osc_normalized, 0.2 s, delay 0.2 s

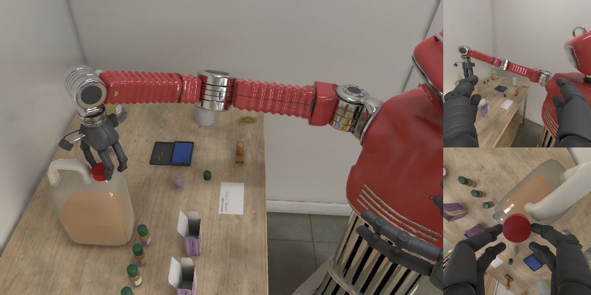R 596 -545 267, 3 1 -100, 11 -99 -1, 43, tips 19 -29 147, 18 30 147, -18 29 147, -18 -29 147. L 364 59 491, -33 -94 -7, -95 33 1, 126, tips 18 74 147, 18 -74 147, -18 -74 147, -18 74 147. Camera 806 134 967, -47 -54 -70, -75 66 0

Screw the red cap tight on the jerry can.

[0.002, 0.021, -0.003, -0.001, -0.001, -0.352, 0.62, 0.000, 0.164, -0.095, 0.000, -0.222, -0.151, 0.000, -0.218, -0.140, 0.000, 0.218, -0.140, 0.000, 0.000, 0.000, 0.000, 0.000, 0.000, -1.00, 0.000, 0.000, 0.000, 0.000, 0.000, 0.000, 0.000, 0.000, 0.000, 0.000, 0.000, 0.000]
